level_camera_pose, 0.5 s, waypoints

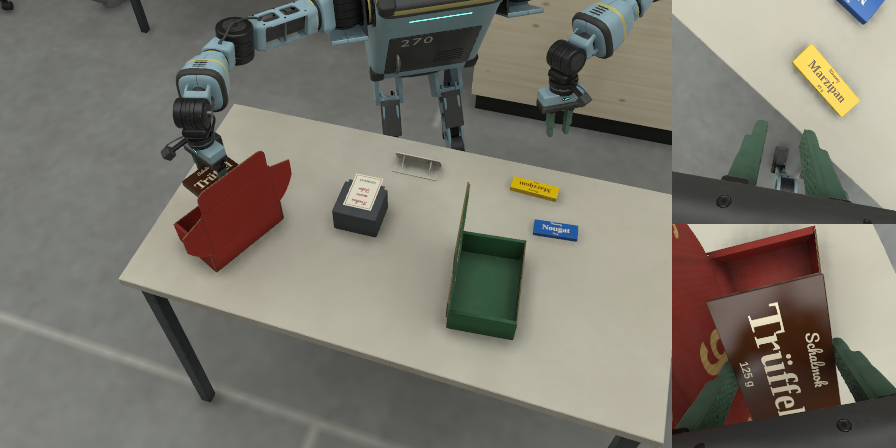R -397 1231 1137, 1 100 0, -72 0 69, 84. L 484 1293 1294, 4 98 -19, -98 0 -18, 32. Base. Camera 1445, -6 78 62, 100 7 0
R401808534501600500428500569084 L621823573504598481402500482032 B500500500

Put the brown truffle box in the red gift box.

R401839534500600500430501572082
